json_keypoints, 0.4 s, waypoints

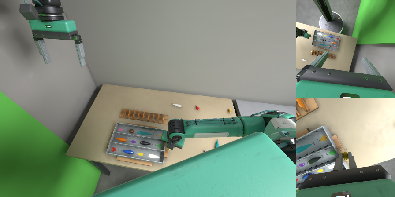R 342 -231 900, 0 0 -100, -66 -75 0, 17. L 583 114 1380, -24 14 -96, 41 91 3, 110. Base. Head -19 50. Camera 127 -27 1648, 60 -21 -77, -32 -95 0
{"right": {"points": [341.7, -231.1, 1020.0, 354.1, -217.2, 900.0, 329.4, -245.1, 900.0]}, "left": {"points": [612.0, 98.0, 1495.1, 609.3, 173.7, 1381.6, 556.2, 55.1, 1378.2]}, "base": [0.0, 0.0, 0.000], "head": [-0.330, 0.880]}

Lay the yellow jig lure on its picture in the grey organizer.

{"right": {"points": [357.9, -138.4, 1022.3, 375.2, -136.2, 902.3, 340.0, -140.2, 902.4]}, "left": {"points": [612.5, 98.8, 1494.9, 609.8, 174.5, 1381.3, 556.7, 55.8, 1378.0]}, "base": [0.0, -0.1, 0.000]}
